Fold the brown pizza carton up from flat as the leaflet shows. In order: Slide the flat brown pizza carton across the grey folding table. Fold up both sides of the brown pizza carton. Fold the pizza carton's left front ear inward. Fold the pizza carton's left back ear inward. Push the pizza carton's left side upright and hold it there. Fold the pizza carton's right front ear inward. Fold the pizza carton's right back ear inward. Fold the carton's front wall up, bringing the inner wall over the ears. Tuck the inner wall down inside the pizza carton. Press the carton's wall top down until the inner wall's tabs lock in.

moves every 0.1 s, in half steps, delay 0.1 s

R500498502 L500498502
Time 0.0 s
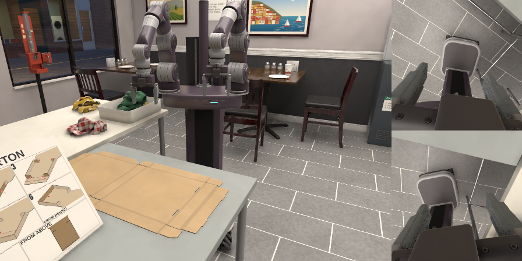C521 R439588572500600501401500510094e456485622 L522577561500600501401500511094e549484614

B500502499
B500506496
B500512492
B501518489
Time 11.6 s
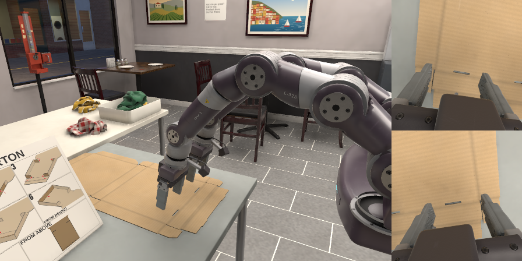C521 R496628473479597512548500588079e565532457 L476628435479597512548500588080e533526400

R471544516505500512500 L471544518507500512500
R485540509 L487540509
R496530504 L496528502
R502518502 L502516500
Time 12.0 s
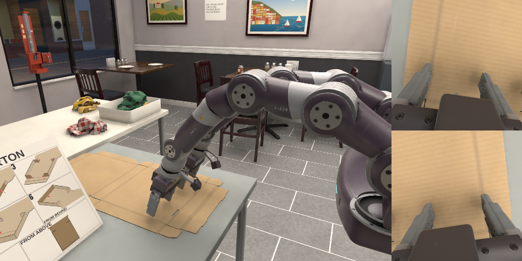C521 R489638476471594516548500588079e562542458 L469637439471594516547500588080e529536402

R504508500 L506506500
R508508497 L508504499
R518508497498500498500 L518506499498500498500
R532508494498500494500 L530506496496500494500
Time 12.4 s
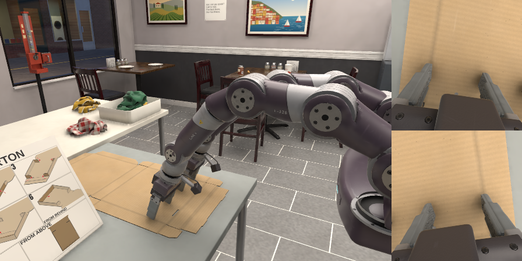C521 R489639477470594516548500588079e562544458 L469639439470594517547500588080e529537402

R546510493495500492500 L546506493495502492500
R557510490493500490500 L555506490493502490500
R571510487493500486500 L567506487493500488500
R581510486493500486500 L579508486491500485500
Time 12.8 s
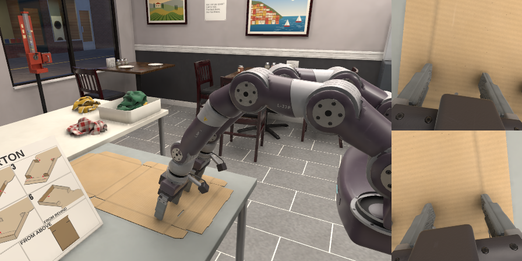C521 R496639475474595514547500588079e563539458 L476639438474595515548500588080e531533403

R591512485491500485500 L591508485491500483500
R605512482489500481500 L603508483491500481500
R615512480488502479500 L613508480489500481500
R619512479488502479500 L617508480488500479500
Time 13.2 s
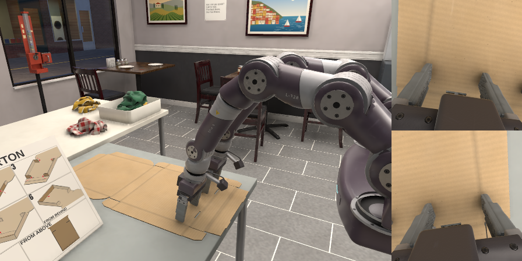C521 R517640472485599508547500588079e569528459 L497640435485599508547500588080e539525405

R621512479488500477500 L619510479488502479500
R613512480488500479500 L611508480489502481500
R573512487493500486500 L571508487493500486500
R536512493 L529508492
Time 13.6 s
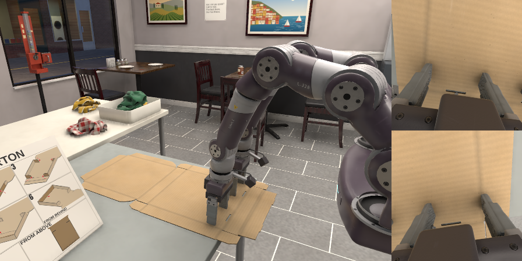C521 R537640468497600502547500588079e573522460 L518640431497600502548500588080e544522407

R514510497498502496500 L510506495
hold
hold
R518510495 L514506493
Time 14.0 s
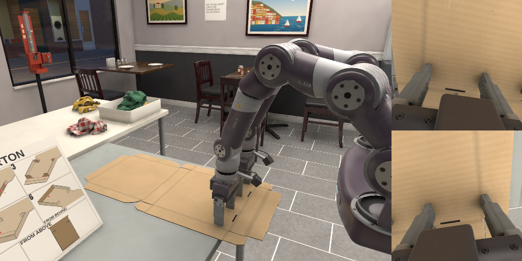C521 R540640468500600500547500588079e574522460 L521640431499600501547500588080e545521407

R525510490 L521506488
R527510488 L525506486
R527510488 L523506486
L515506491
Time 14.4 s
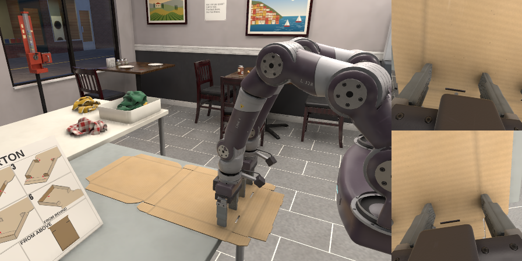C521 R543640466500600500547500588079e575521459 L523640429499600501547500588080e546520407

R512510495
hold
hold
R516490499500500498507 L507486489500500498506
R524474502498500498512 L509470479500500498511
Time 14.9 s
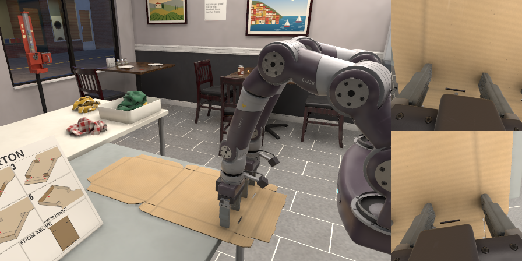C521 R544640466499600500548500588079e575520459 L525640428499600500547500588080e547520407

R533468512490500501500 L505468460505500492500
R546476521480500499503 L503480436509500483503
R550486527474498498500 L499490424514500477500
R546494527472496500500 L497496428516502475500
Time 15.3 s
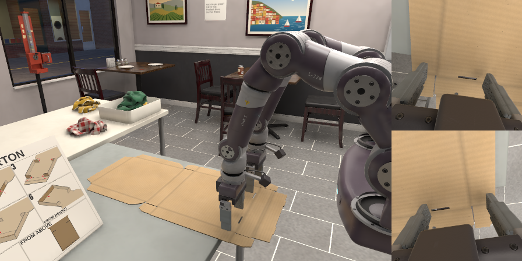C521 R553635469500600490547508588094e582515466 L526635418508600505547492588094e543514395

R529508516478498502500 L499508456513502481500
R510522505486498503500 L501522484509502491500
R502530500492498503500 L502530498506500498500
R500530496 L502532504
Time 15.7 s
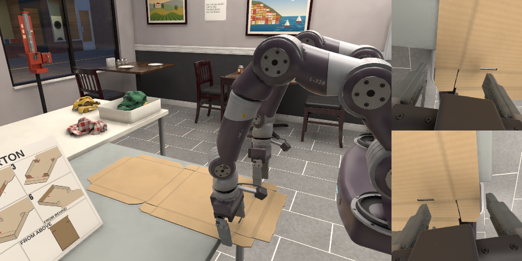C521 R557637472500597477546521586094e584517472 L525637410520597514546478586094e539517389

R497522490 L507524510500500500500
R495514484 L509514513
R493506484 L511506513
R495502486 L509502513
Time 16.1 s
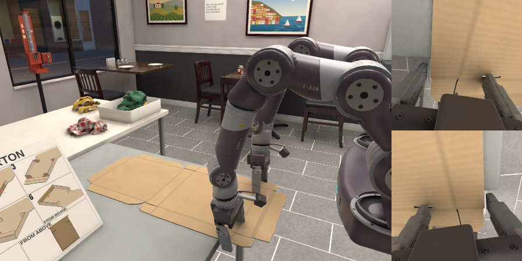C521 R557642470499597475546522586094e581522473 L526642412520597515546477586094e537521391

R497500492 L507500508
hold
hold
R500496494502500500500 L504498504496500500500
